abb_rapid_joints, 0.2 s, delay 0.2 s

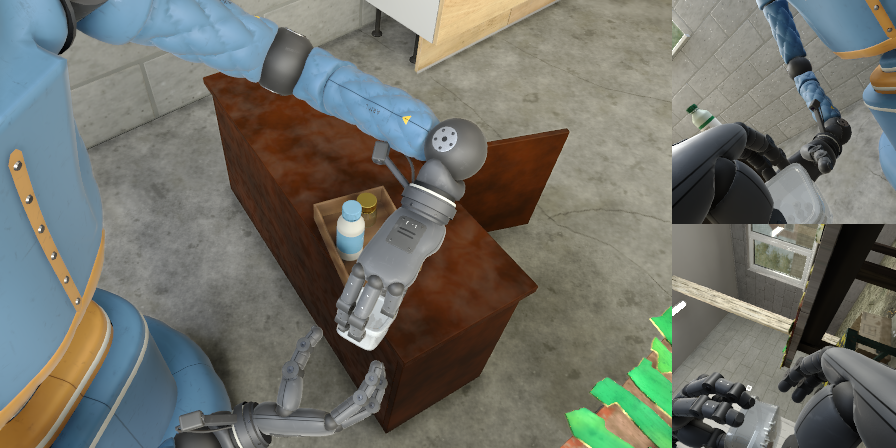R joints 31 7 -71 68 -126 -48 -113, 492 110 612, 25 90 36, 96 -27 0, 73, tips 17 2 123, 28 91 125, 6 91 125, -17 92 121. L joints 51 40 -38 94 -78 83 107, 506 161 653, -8 -28 -96, 25 92 -29, 61, tips 17 -7 124, 27 -84 125, 6 -84 125, -14 -43 56. Torso joints 143. Camera 563 -186 1257, -17 60 -78, 96 29 1
T_ROB_R: MoveAbsJ [31.3,7.1,-71.2,68.2,-125.8,-48.3,-112.7], vmax, fine, tool0;
T_ROB_R: g_MoveTo 72.6;
T_ROB_R: Set_thumb [16.9,2.1,123.2];
T_ROB_R: Set_index [27.6,91.1,124.7];
T_ROB_R: Set_middle [5.6,91.3,124.6];
T_ROB_R: Set_ring [-16.6,91.9,121.1];
T_ROB_L: MoveAbsJ [51.4,39.6,-37.9,93.8,-78.0,82.7,107.1], vmax, fine, tool0;
T_ROB_L: g_MoveTo 61.2;
T_ROB_L: Set_thumb [17.2,-6.7,123.7];
T_ROB_L: Set_index [27.0,-84.4,124.7];
T_ROB_L: Set_middle [5.6,-84.4,124.6];
T_ROB_L: Set_ring [-13.6,-43.0,55.9];
Set_torso [143.0];

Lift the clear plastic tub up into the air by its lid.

T_ROB_R: MoveAbsJ [32.7,2.0,-70.5,65.1,-125.1,-46.5,-114.6], vmax, fine, tool0;
T_ROB_R: g_MoveTo 72.7;
T_ROB_R: Set_thumb [16.1,1.7,123.9];
T_ROB_R: Set_index [27.6,91.8,124.7];
T_ROB_R: Set_middle [5.6,90.5,124.6];
T_ROB_R: Set_ring [-17.0,91.0,121.1];
T_ROB_L: g_MoveTo 46.5;
T_ROB_L: Set_thumb [19.2,-32.7,120.8];
T_ROB_L: Set_index [26.0,-70.6,123.7];
T_ROB_L: Set_middle [5.6,-71.6,122.5];
T_ROB_L: Set_ring [-13.5,-43.0,55.8];
